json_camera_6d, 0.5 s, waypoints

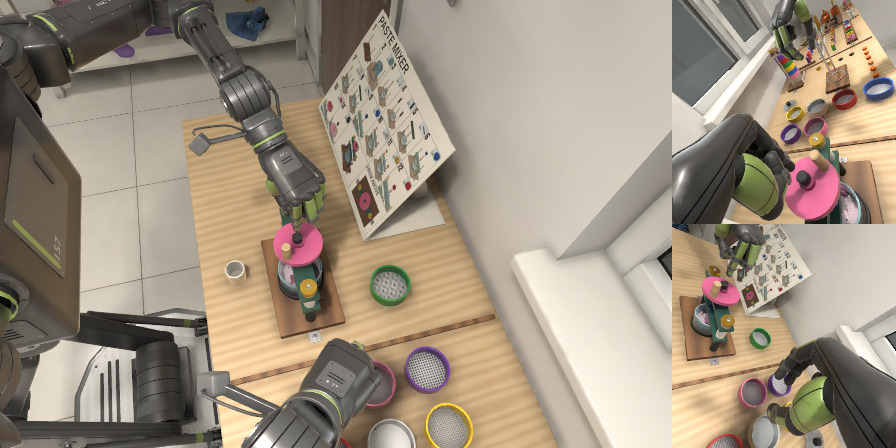R -4 210 639, 1 48 88, 50 -76 41, 29, tips 15 24 124, 24 68 125, 6 69 125, -10 40 66, -22 39 59. L -65 1 815, 10 71 70, -64 -49 59, 0, tips 21 -44 80, 18 -48 125, 7 -43 74, -10 -40 66, -22 -38 60. Base. Camera 916, 2 -53 -85
{"right": {"position": [-0.004, 0.210, 0.639], "rotation": [-0.864, -0.438, 0.246, 0.503, -0.763, 0.407], "gripper": 0.029, "thumb": [0.015, 0.024, 0.124], "index": [0.024, 0.068, 0.125], "middle": [0.006, 0.069, 0.125], "ring": [-0.010, 0.040, 0.066], "little": [-0.022, 0.039, 0.059]}, "left": {"position": [-0.065, 0.001, 0.815], "rotation": [-0.758, 0.506, -0.411, -0.645, -0.488, 0.589], "gripper": 0.000, "thumb": [0.021, -0.044, 0.080], "index": [0.018, -0.048, 0.125], "middle": [0.007, -0.043, 0.074], "ring": [-0.010, -0.040, 0.066], "little": [-0.022, -0.038, 0.060]}, "base": [0.000, 0.000, 0.000]}

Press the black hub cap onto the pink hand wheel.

{"right": {"position": [-0.004, 0.210, 0.639], "rotation": [-0.864, -0.438, 0.247, 0.503, -0.763, 0.407], "gripper": 0.029, "thumb": [0.015, 0.024, 0.124], "index": [0.024, 0.068, 0.125], "middle": [0.006, 0.070, 0.125], "ring": [-0.010, 0.040, 0.066], "little": [-0.022, 0.039, 0.060]}, "left": {"position": [-0.067, 0.010, 0.833], "rotation": [-0.758, 0.506, -0.411, -0.644, -0.488, 0.589], "gripper": 0.000, "thumb": [0.021, -0.044, 0.080], "index": [0.018, -0.048, 0.125], "middle": [0.007, -0.043, 0.074], "ring": [-0.010, -0.039, 0.066], "little": [-0.022, -0.038, 0.059]}, "base": [0.000, 0.000, 0.000]}
